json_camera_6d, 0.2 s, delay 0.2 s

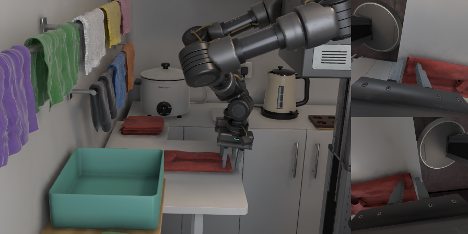R 185 126 1692, -12 97 19, 99 12 1, 32. L 183 157 1589, -11 91 41, -99 -12 -2, 33. Base. Camera 645, 1 -95 -30
{"right": {"position": [0.185, 0.126, 1.692], "rotation": [0.012, -0.193, 0.981, 0.993, 0.116, 0.011], "gripper": 0.032}, "left": {"position": [0.183, 0.157, 1.589], "rotation": [-0.031, 0.404, -0.914, -0.993, -0.118, -0.018], "gripper": 0.033}, "base": [0.000, 0.000, 0.000]}

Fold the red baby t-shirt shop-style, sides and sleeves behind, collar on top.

{"right": {"position": [0.185, 0.129, 1.692], "rotation": [0.011, -0.193, 0.981, 0.993, 0.116, 0.011], "gripper": 0.032}, "left": {"position": [0.183, 0.161, 1.590], "rotation": [-0.031, 0.405, -0.914, -0.993, -0.117, -0.018], "gripper": 0.033}, "base": [0.000, 0.000, 0.000]}
